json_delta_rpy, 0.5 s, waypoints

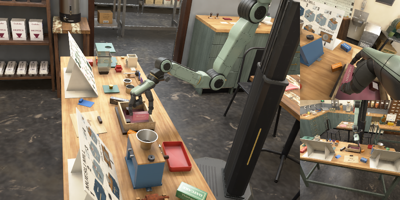R 554 351 106, -14 31 -94, 92 40 -1, 51, tips 19 9 149, 20 104 150, 8 54 76, -14 52 67. Base. Camera 424 1554 883, 6 -86 -50, -98 -14 11

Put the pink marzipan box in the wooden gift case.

{"arm": {"position": {"x": -0.3, "y": -1.8, "z": -4.9}, "grip": 0.32, "thumb": {"thumb_x": 0.5, "thumb_y": 16.8, "thumb_z": -0.9}, "index": {"index_x": 0.7, "index_y": -16.9, "index_z": -1.1}, "middle": {"middle_x": 0.0, "middle_y": -0.4, "middle_z": 0.2}, "ring": {"ring_x": 0.0, "ring_y": 0.0, "ring_z": -0.1}}}
